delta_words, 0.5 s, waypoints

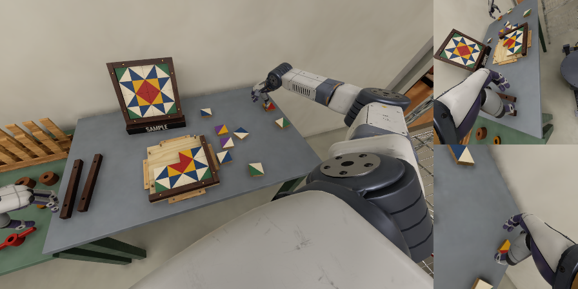R 223 550 689, 26 96 7, -55 9 83, 64, tips 15 8 124, 24 86 125, 7 86 125, -10 41 66, -21 39 59. L -466 471 126, 0 100 0, -65 -1 -76, 38, tips 15 -20 125, 24 -74 125, 6 -73 125, -10 -40 66, -21 -39 59. Base. Head -35 52. Camera 1432, 0 79 61, 100 0 0

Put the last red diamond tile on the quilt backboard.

R right 64 down 30 away 53 tipaway 5 cw 16 tipleft 1 open 1t500500500i500500500m500500500r500500500l500500500 L right 0t500500500r500500500l500500500 B500500500 E500500
